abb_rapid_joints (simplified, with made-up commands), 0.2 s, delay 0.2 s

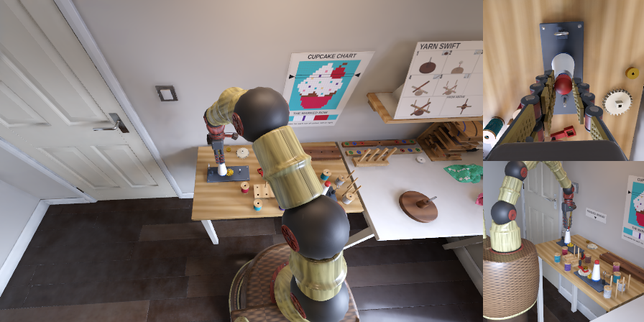R joints -20 29 26 79 0 44 -66, 639 221 171, 1 0 -100, 100 -7 1, 24. Torso joints 297. Base. Camera 51 186 977, 57 -7 -82, -12 -99 0
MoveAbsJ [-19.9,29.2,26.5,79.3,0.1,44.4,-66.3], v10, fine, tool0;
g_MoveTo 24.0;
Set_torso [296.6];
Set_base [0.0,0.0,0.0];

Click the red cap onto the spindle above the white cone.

MoveAbsJ [-19.9,29.8,26.8,79.1,0.1,43.5,-66.2], v30, fine, tool0;
g_MoveTo 14.5;
Set_base [0.1,0.0,0.0];
